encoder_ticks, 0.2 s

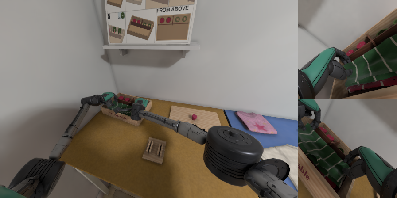R joints 80 -14 -92 51 14 -54 81, 634 220 47, 38 10 -92, 90 19 39, 18, tips 15 31 124, 24 62 125, 6 65 125, -10 41 64, -22 39 59. L joints 34 34 1 75 45 -44 -21, 675 436 40, 40 4 -92, -92 9 -39, 18, tips 15 -31 124, 23 -63 125, 6 -66 125, -10 -40 65, -22 -40 57. Torso joints 207. Base. Head 14 26. Camera 165 22 491, 78 22 -58, 24 -97 -4
2963,1883,997,2627,2205,1431,2970,18,15,31,124,24,62,125,6,65,125,-10,41,64,-22,39,59,2435,2433,2065,2905,2558,1550,1813,18,15,-31,124,23,-63,125,6,-66,125,-10,-40,65,-22,-40,57,207,0,0,2048,2208,2347

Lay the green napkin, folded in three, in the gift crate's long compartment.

2962,1884,995,2631,2200,1430,2974,18,15,31,124,23,62,125,6,66,125,-10,41,65,-21,39,60,2435,2433,2065,2905,2558,1550,1813,20,15,-31,124,24,-63,125,6,-67,125,-10,-40,66,-22,-40,58,207,0,0,2048,2208,2347
